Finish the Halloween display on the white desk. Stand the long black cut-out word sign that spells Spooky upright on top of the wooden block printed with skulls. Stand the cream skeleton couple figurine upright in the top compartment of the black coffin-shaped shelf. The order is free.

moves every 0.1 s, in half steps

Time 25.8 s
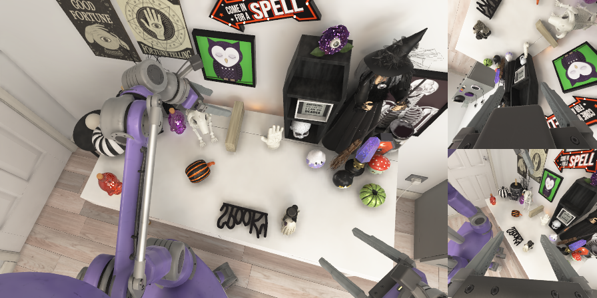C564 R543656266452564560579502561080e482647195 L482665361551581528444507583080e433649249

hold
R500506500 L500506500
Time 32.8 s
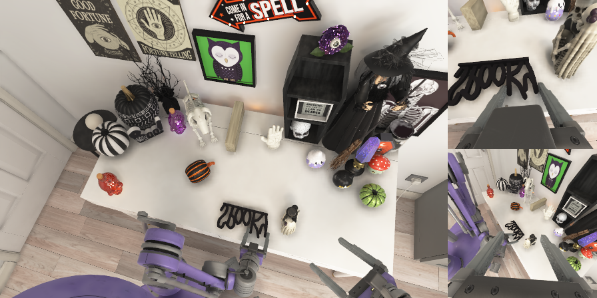C564 R543686266452563561579502561080e485681195 L504800298521564574596500473067e445682268

L501502502498500501490
L501502502498500501490
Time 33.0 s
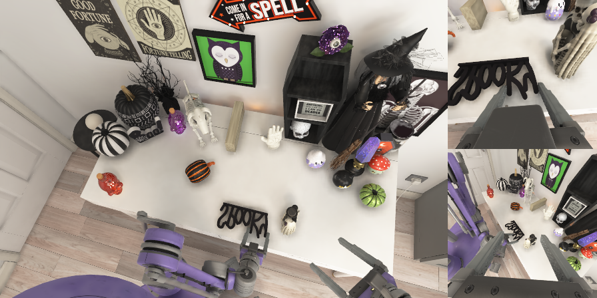C564 R543686266452563561579502561080e485681195 L504800298520564574596500473067e445681268

L500502500500500500490
hold
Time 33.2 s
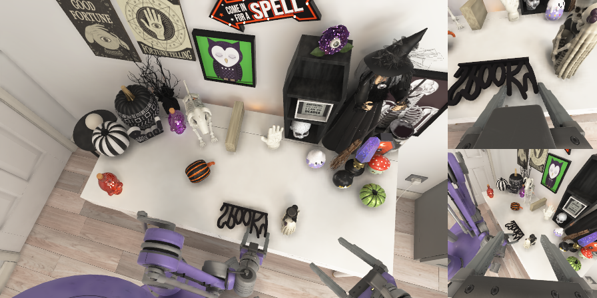C564 R543686266452563561579502561080e485681195 L504800298521564574596500473067e445681268

hold
hold
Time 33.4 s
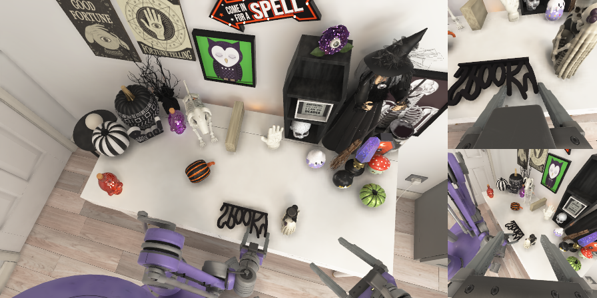C564 R543686266452563561579502561080e485681195 L504800298521564574596500473067e445682268

hold
L501498502492500502500
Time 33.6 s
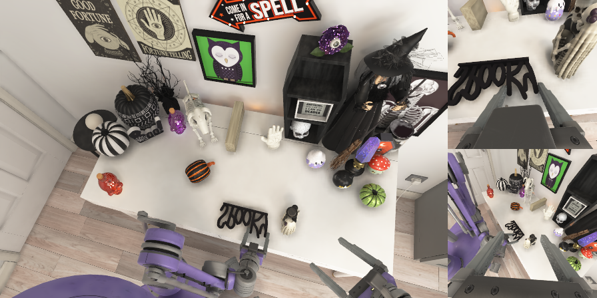C564 R543686266452563561579502561080e485681195 L504800298520564574596500473067e445682268

L501492502485500505500
L501480502473500509500
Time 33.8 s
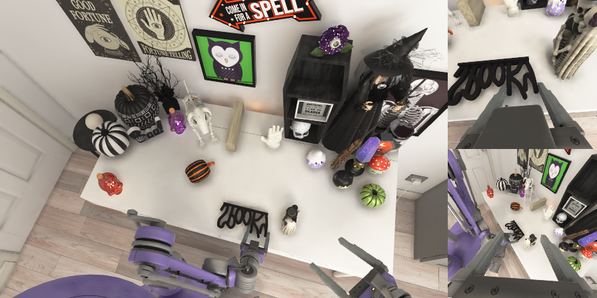C564 R543686266452563561579502561080e485681195 L504799298519570569596501473067e439680269

L498470501462500509500
L499464503454500511500
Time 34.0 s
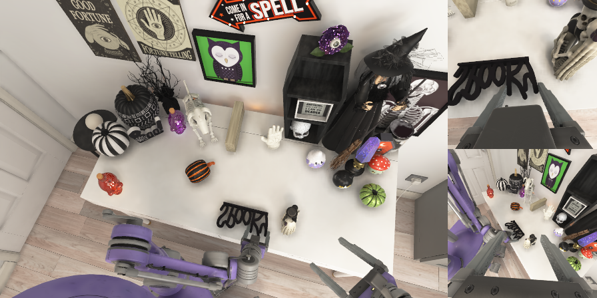C564 R543686266452563561579502561080e485681195 L504796298515581557596500474067e426678270

L501460506451500513500
L503462510448500516500
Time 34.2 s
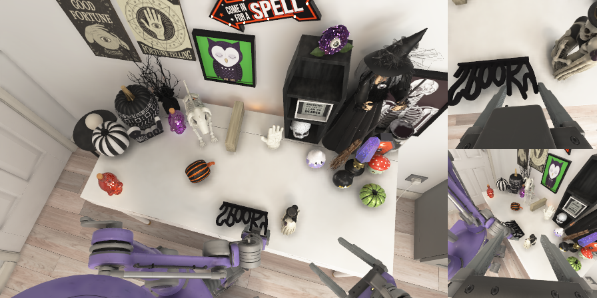C564 R543686266452563561579502561080e485681195 L504792299511591540596500474067e415678268

L503464512447500514500
L505468515447500514500
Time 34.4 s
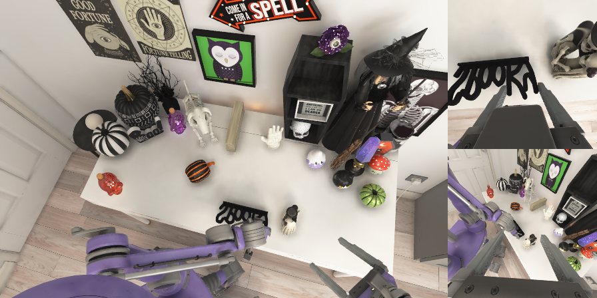C564 R543686266452563561579502561080e485681195 L504788300506598521596500474067e413678264

L506474517449500514500
L508478521447500514500
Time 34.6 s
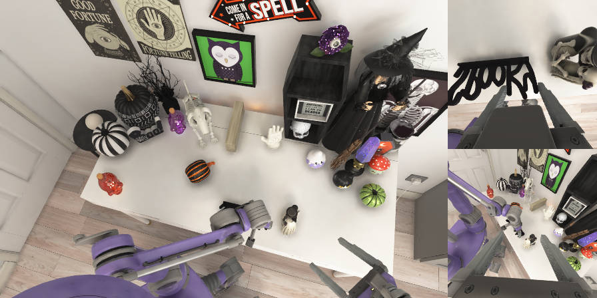C564 R543686266452563561579501561080e485681195 L505785302501600502596500474067e418678263

L507480523447502514500
L506478522452508516500
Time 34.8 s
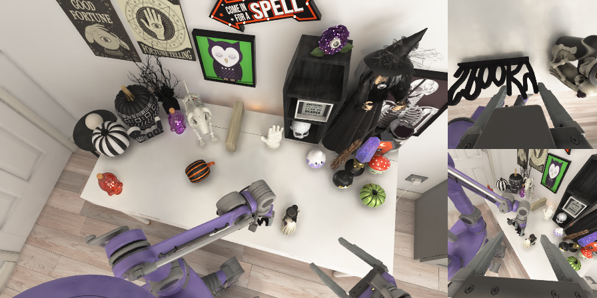C564 R543686266452563561579502561080e485681195 L506783305495598483596500473067e427678265

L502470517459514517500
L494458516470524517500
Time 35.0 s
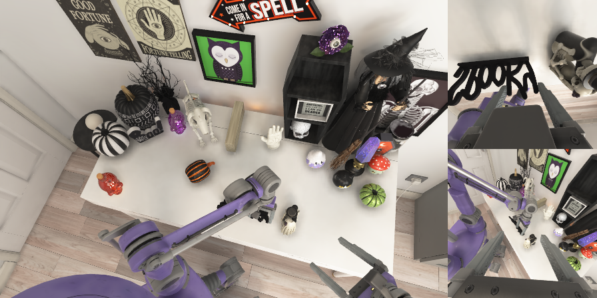C564 R543686266452563561579502561080e485681195 L506779307488595470594501467067e434679270

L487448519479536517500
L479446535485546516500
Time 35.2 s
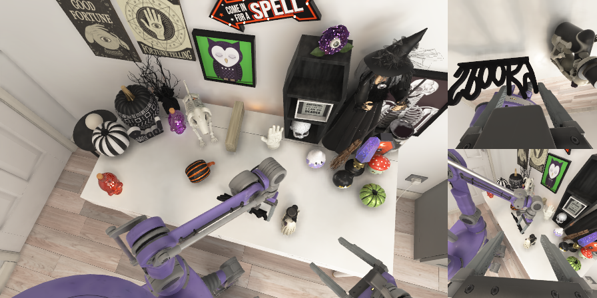C564 R543686266452563561579502561080e485681195 L504774309478591466588504453067e438680273

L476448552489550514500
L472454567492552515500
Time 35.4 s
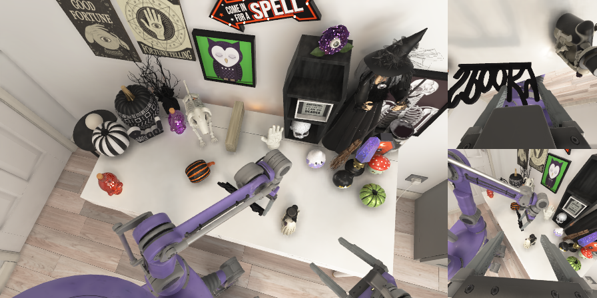C564 R543686266452563561579502561080e485681195 L501768315467589467577505437057e442681275

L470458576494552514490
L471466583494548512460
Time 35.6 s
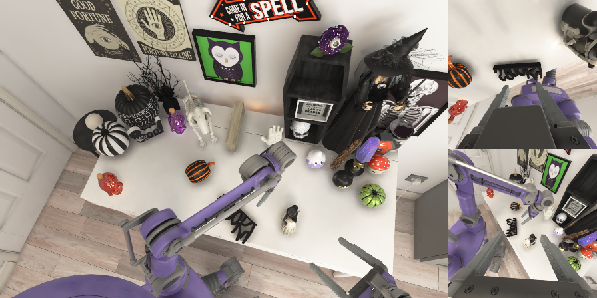C564 R543686266452563561579502561080e485681195 L498764324457586472564507423050e445683278

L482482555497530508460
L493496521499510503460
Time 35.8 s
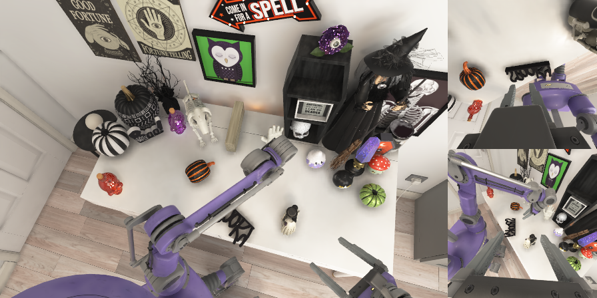C564 R543686266452564561579502561080e485681195 L497763329453585475557507418022e447684280

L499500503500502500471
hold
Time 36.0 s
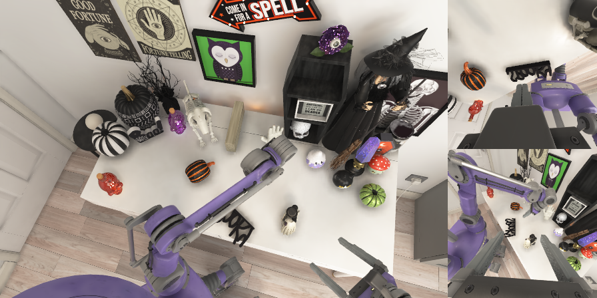C564 R543686266452563561579502561080e485681195 L496762329453585475557507418000e447684280

hold
L497504493505500497540
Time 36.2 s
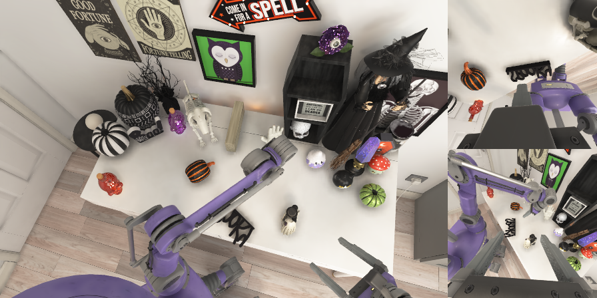C564 R543686266452563561579502561080e485681195 L496763329453585476557508418000e447684280

L491510482510500493540
L485520465517498485540
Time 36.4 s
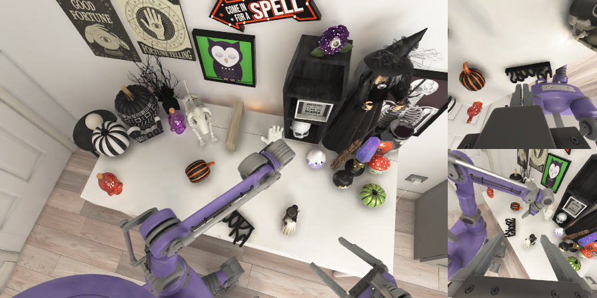C564 R543686266452563560579502561080e485681195 L495764327456588480557509418010e445683278

L479530452525498479540
L471542436531496472540
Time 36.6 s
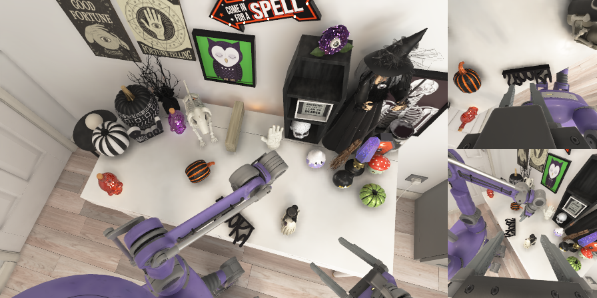C564 R543686266452563560579502561080e485681195 L493768321464593489559513420039e437680272

L469552426534496466540
L469558422533496462534
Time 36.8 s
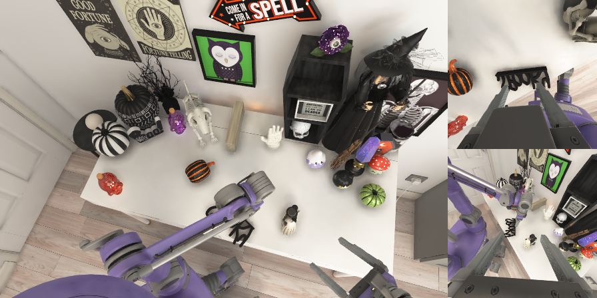C564 R543686266452563560579502561080e485681195 L489774313477597501562515423068e424678263

L470560424529496459500
L471564425522496458500
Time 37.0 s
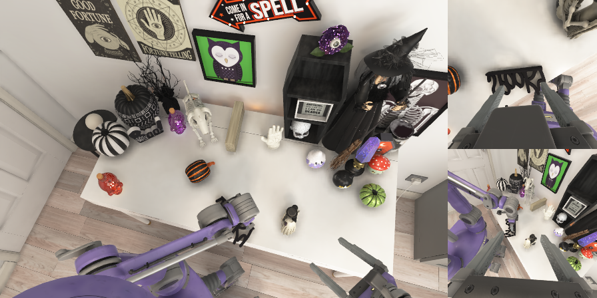C564 R543686266452563560579502561080e485681195 L486780304492599510565513425080e409679256

L472566429518496458500
L479560437512496461500
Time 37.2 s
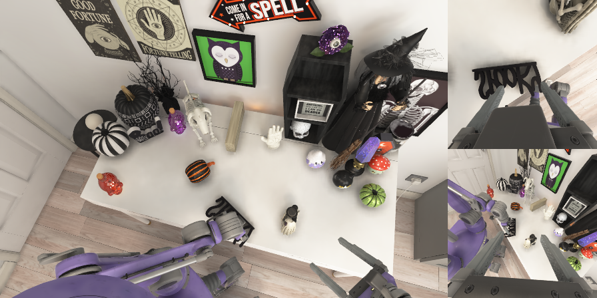C564 R543686266452563560579502561080e485681195 L483787297507598517568508427080e395682253

L481550447509498467500
L487534464505498478500
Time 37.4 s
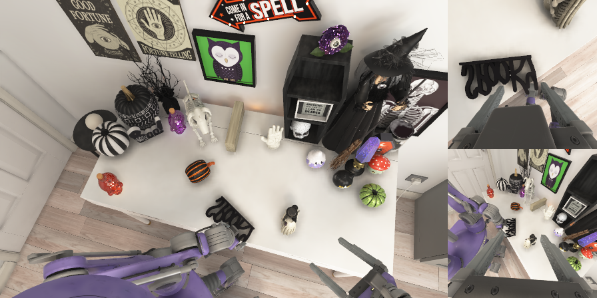C564 R543686266452563561579502561080e485681195 L481792292517597520569502427080e384686252

L492522479503498488500
L497510490
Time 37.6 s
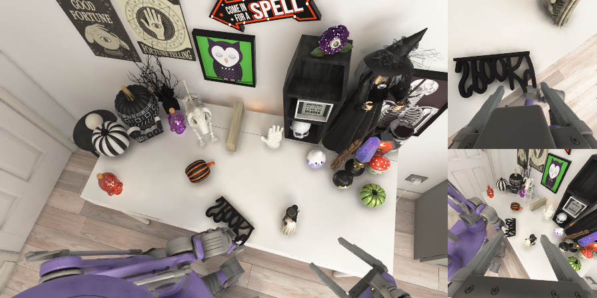C564 R543686266452563561579502561080e485681195 L481794290521596521569500428080e379689252

L500504496499500498500
hold
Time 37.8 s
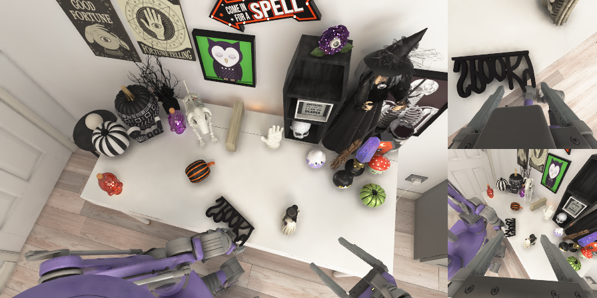C564 R543686266452563561579502561080e485681195 L481794290521596520569500428080e379689253

hold
L500504500
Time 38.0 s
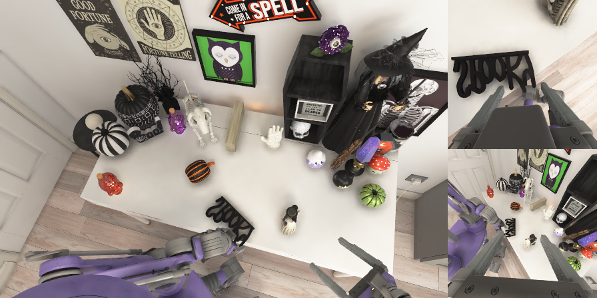C564 R543686266452563561579502561080e485681195 L481794290521596520569500428080e379689252

L501512502
L501520502
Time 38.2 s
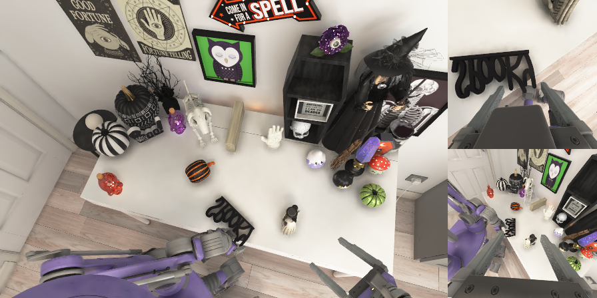C564 R543686266452563561579502561080e485681195 L481796290521596520569500428080e380688253

L501526502
L501526502
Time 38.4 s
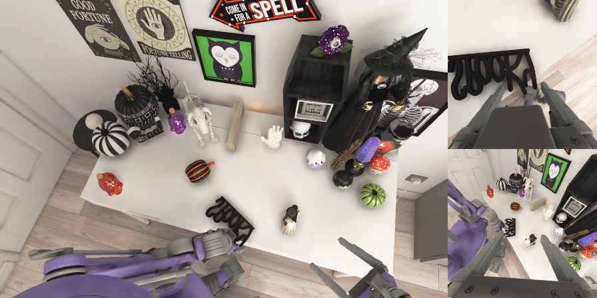C564 R543686266452564561579502561080e485681195 L481799290521596520569500428080e383687253

L501522502
L503514501
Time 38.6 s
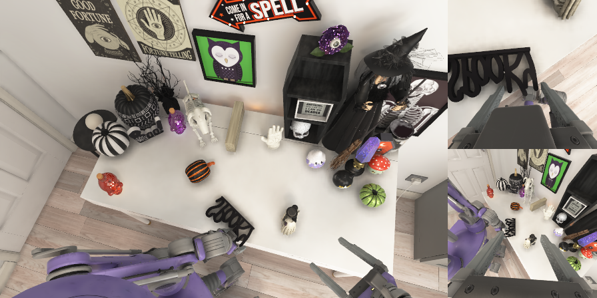C564 R543686266452564561579502561080e485681195 L481801291521596520569500428080e386685254

L502508499
L500504500
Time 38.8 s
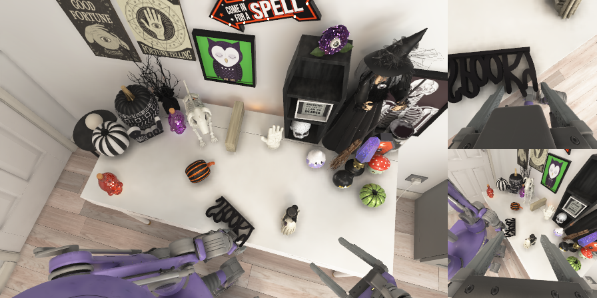C564 R543686266452563561579502561080e485681195 L482801290521596520569500428080e388684255

hold
L500500500500502500460
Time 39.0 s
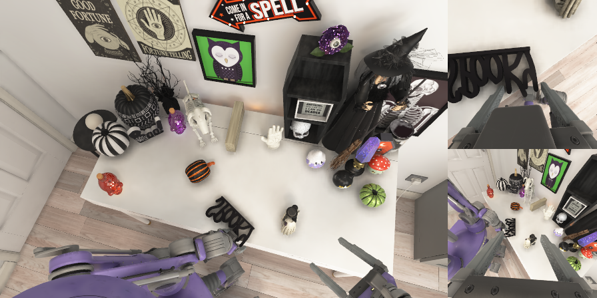C564 R543686266452563561579502561080e485681195 L481801291521596520569500428080e388684255

L500500500500502500460
L500500500500500500460
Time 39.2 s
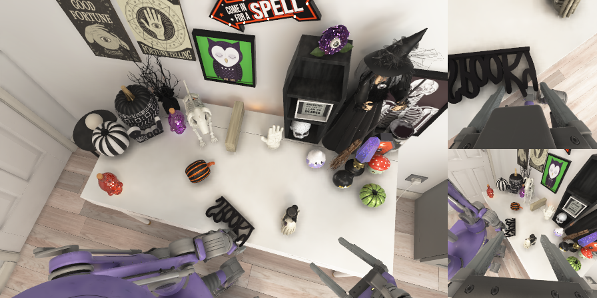C564 R543686266452563561579502561080e485681195 L481801291521596520569500427070e388684254

L500500500500498500460
L500500500500500500490
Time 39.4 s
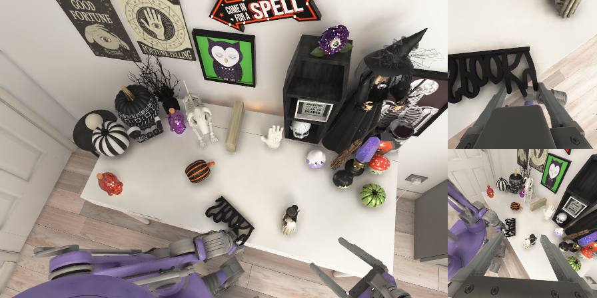C564 R543686266452563561579502561080e485681195 L481801291521596520569500428067e388684255

L500500500500500500490
L500500500500500500490
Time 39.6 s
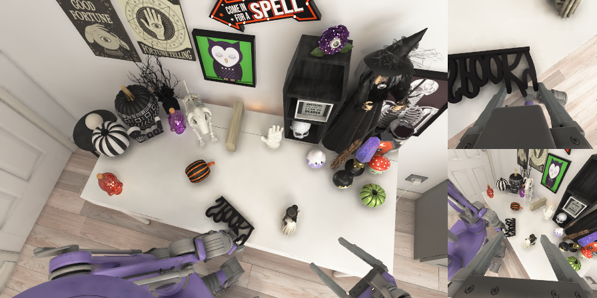C564 R543686266452563561579502561080e485681195 L481801291521596520569500428067e388684255

hold
hold
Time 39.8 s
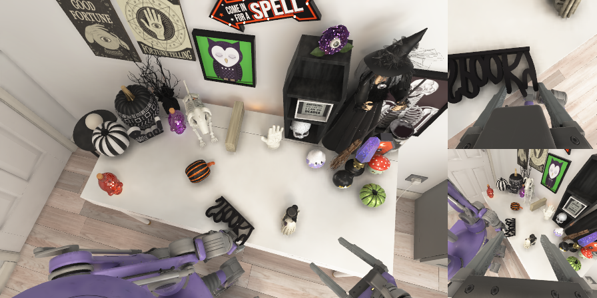C564 R543686266452563561579502561080e485681195 L481801291521596520569500428067e388684255

hold
hold
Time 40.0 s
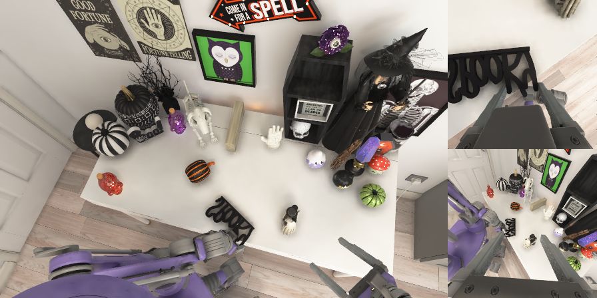C564 R543686266452563561579502561080e485681195 L481801291521596520569500428067e388684255

L501496502500502500500
L503494507500504500500
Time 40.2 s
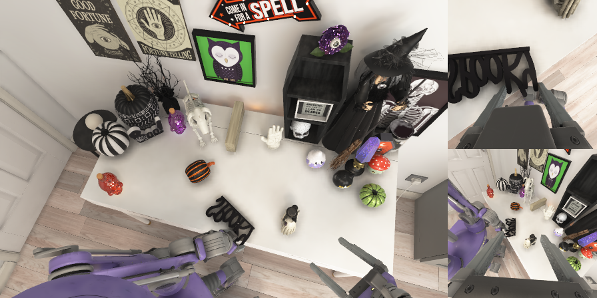C564 R543686266452563561579502561080e485681195 L482801291521596520568500427067e388684254

L509492527500514500500
L516490548502526499500
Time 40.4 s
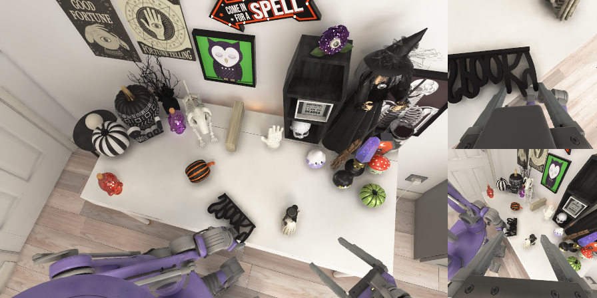C564 R543686266452564561579502561080e485681195 L483800294523596518563500423067e389684252

L523492567502536499500
L527496578501542502500
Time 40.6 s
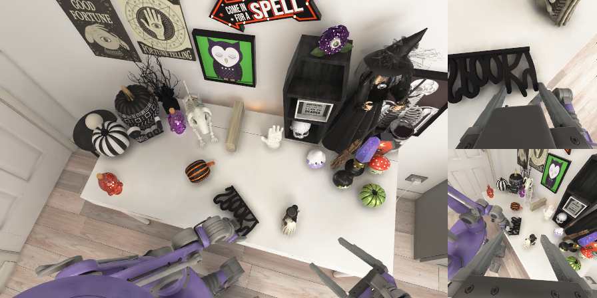C564 R543686266452563561579501561080e485681195 L485800302525596515552499415067e397682248

L528498586501544502500
L529502588503544501500
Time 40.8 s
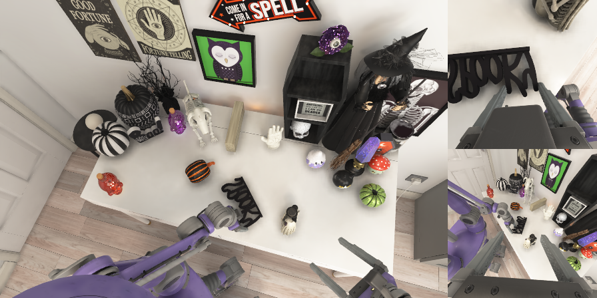C564 R543686266452563561579502561080e485681195 L489799311527596510538500407067e409679250

L527504580502540499500
L523508567502534499500
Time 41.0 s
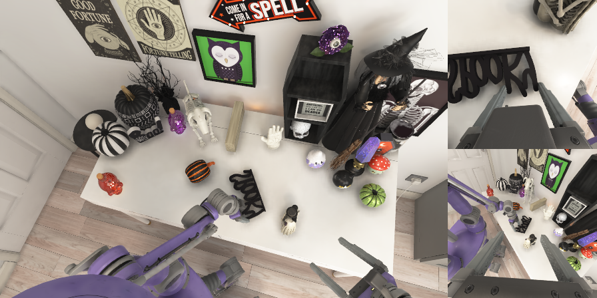C564 R543686266452563561579502561080e485681195 L491800319529596507524499403067e419678255

L515508544503522501500
L507508523501512502500
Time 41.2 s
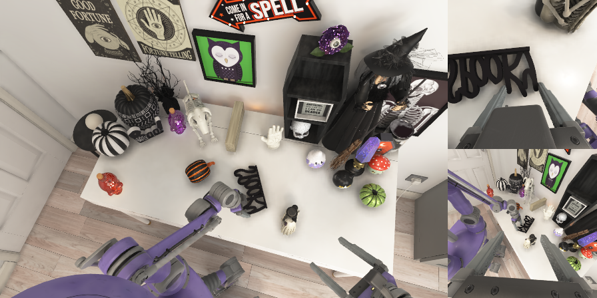C564 R543686266452564561579502561080e485681195 L493801323529596505517500402067e425678260

L503504507
L501502502500500500513
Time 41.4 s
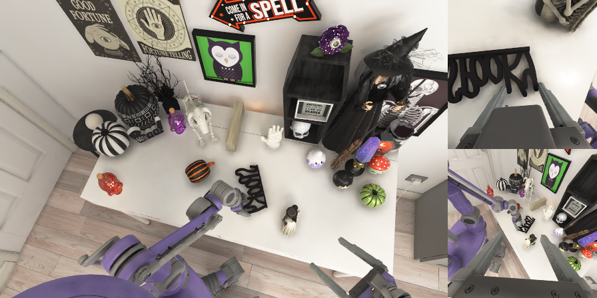C564 R543686266452563561579502561080e485681195 L493801324528596505516500401067e427678261

hold
L500500500
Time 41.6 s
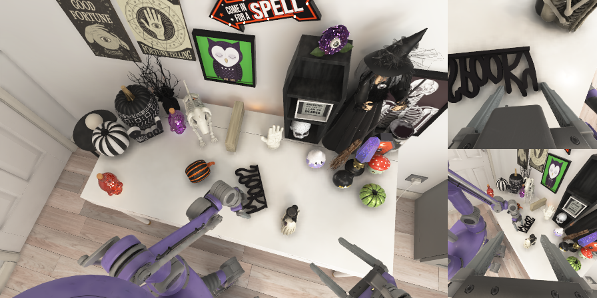C564 R543686266452563561579502561080e485681195 L493801324528596505516500401080e427678261

hold
L500500500501500497500
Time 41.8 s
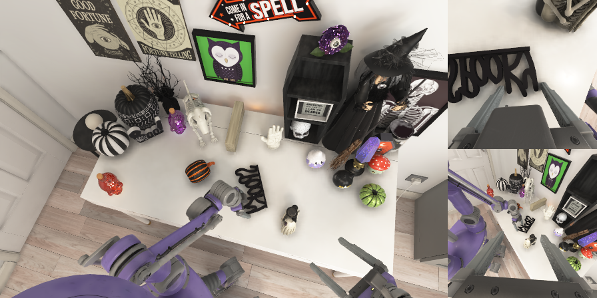C564 R543686266452563561579502561080e485681195 L493801324529596505516500401080e427678261

L500498500502500490500
L500496500503500483500
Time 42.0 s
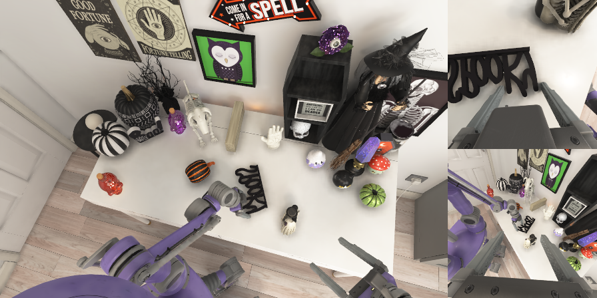C564 R543686266452563561579502561080e485681195 L493801324533594505516500401080e426678260

L502494499505500469500
L504494498508500456500
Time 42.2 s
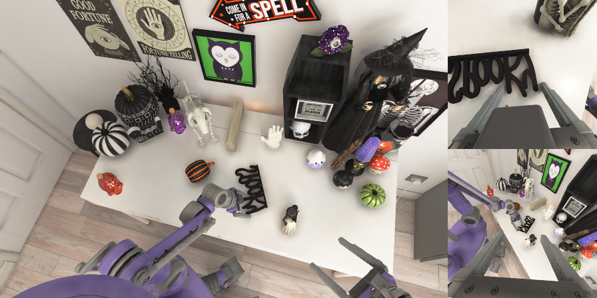C564 R543686266452563561579502561080e485681195 L493801324545589507516500401080e425678258

L504496500508500452500
L505498502508500452500
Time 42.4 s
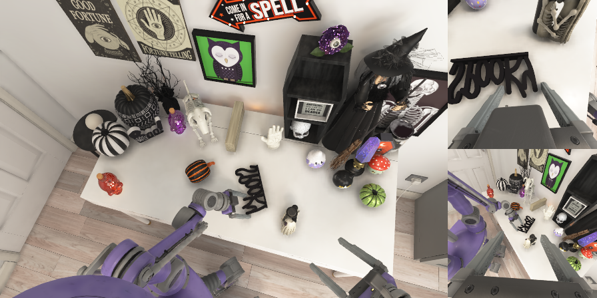C564 R543686266452563561579501561080e485681195 L494800324560579510516500401080e427678259

L504500503506500462500
L503500501506500475500
